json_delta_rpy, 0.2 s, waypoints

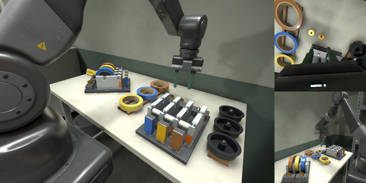R 548 -186 101, 0 0 -100, 27 -96 0, 47. Base. Camera 21 -290 331, 75 47 -46, 54 -84 1

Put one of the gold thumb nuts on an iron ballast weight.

{"arm": {"position": {"x": 6.9, "y": 0.1, "z": 0.9}, "rotation": {"roll": 0.0, "pitch": 0.0, "yaw": 18.5}}}
